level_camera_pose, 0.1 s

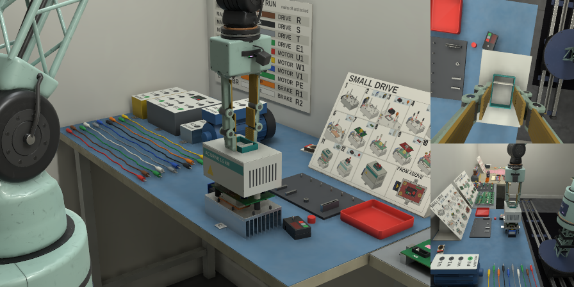R 47 518 1466, -1 100 -1, -83 -1 -56, 46. Base. Camera 734, -1 34 94, 100 3 0
R512629616499600499417499444046 B500500500

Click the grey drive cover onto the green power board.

R512636616500600500417500444037
